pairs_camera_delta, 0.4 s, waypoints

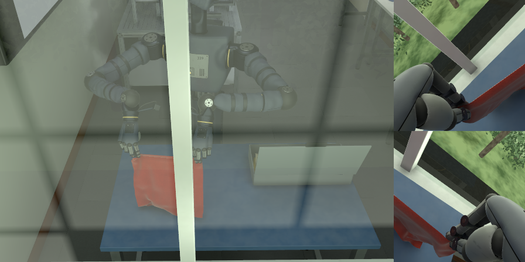R -240 93 1560, 2 80 60, -3 60 -80, 0, tips 15 42 124, 26 47 125, 5 42 123, -10 43 56, -22 42 51. L 5 110 1532, 2 80 60, 22 -59 78, 0, tips 15 -39 126, 19 -52 126, 5 -46 125, -10 -43 56, -22 -42 51. Base. Camera 1272, -2 -80 -60

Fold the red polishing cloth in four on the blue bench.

R: position x=+13 y=-6 z=+106 rotation rx=+0.1 ry=+0.0 rz=+0.0 thumb thumb_x=+3 thumb_y=+27 thumb_z=-14 index index_x=-7 index_y=-13 index_z=-7 middle middle_x=-1 middle_y=-8 middle_z=-6 ring ring_x=+0 ring_y=+0 ring_z=+0 little little_x=+1 little_y=-1 little_z=+0 | L: position x=+13 y=-6 z=+104 rotation rx=+0.1 ry=+0.0 rz=+0.0 thumb thumb_x=+3 thumb_y=-34 thumb_z=-15 index index_x=+0 index_y=+17 index_z=-6 middle middle_x=-1 middle_y=+11 middle_z=-7 ring ring_x=+0 ring_y=+0 ring_z=+0 little little_x=+1 little_y=+1 little_z=+1 | base forward=+0 left=+0 turn_left=+0.0
